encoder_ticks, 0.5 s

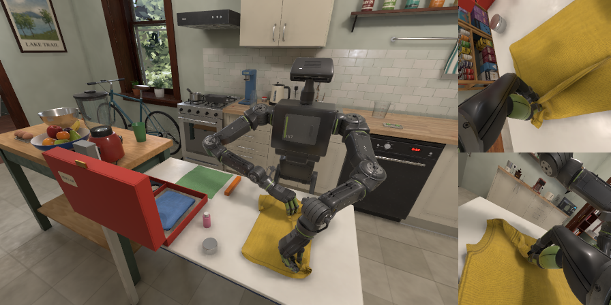R joints 57 41 -90 114 65 -18 -2, 361 43 829, 3 44 -90, 27 86 43, 0, tips 15 42 125, 23 53 126, 5 52 126, -13 47 122, -28 49 109. L joints 73 13 -76 50 75 -71 -42, 609 92 822, 2 39 -92, -26 89 37, 0, tips 16 -38 125, 22 -51 126, 5 -49 125, -13 -47 122, -27 -49 109. Torso joints 393. Base. Camera 1120 65 1469, -82 -36 -45, -41 91 1
2701,2513,1024,3346,2793,1841,2029,0,15,42,125,23,53,126,5,52,126,-13,47,122,-28,49,109,2879,2194,1189,2622,2905,1238,1566,0,16,-38,125,22,-51,126,5,-49,125,-13,-47,122,-27,-49,109,393,0,0,2048

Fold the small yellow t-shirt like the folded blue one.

2704,2504,1033,3354,2770,1802,2051,0,21,83,101,19,28,114,5,41,120,-13,50,122,-29,51,110,2877,2192,1203,2602,2923,1242,1537,0,21,-79,102,19,-27,114,5,-41,120,-13,-49,122,-28,-51,109,393,0,0,2048
